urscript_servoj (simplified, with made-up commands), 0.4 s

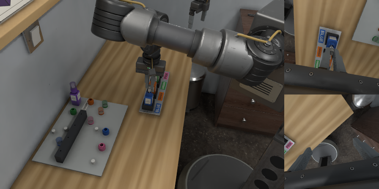R joints 107 33 -112 99 -76 12 155, 541 -265 203, 0 0 -100, 0 -100 0, 110. L joints 105 34 -119 125 -67 -2 117, 426 240 139, 0 0 -100, 87 50 0, 10. Torso joints 765. Base. Camera -69 847 815, 48 -55 -68, -73 -68 3
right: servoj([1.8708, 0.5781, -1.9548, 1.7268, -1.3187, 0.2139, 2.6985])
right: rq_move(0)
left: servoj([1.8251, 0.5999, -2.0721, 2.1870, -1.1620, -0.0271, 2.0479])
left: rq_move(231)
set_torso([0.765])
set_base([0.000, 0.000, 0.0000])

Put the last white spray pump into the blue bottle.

left: servoj([1.7658, 0.5946, -2.0869, 2.1573, -1.1421, -0.0842, 2.0218])
left: rq_move(254)
set_base([0.000, 0.000, -0.0003])
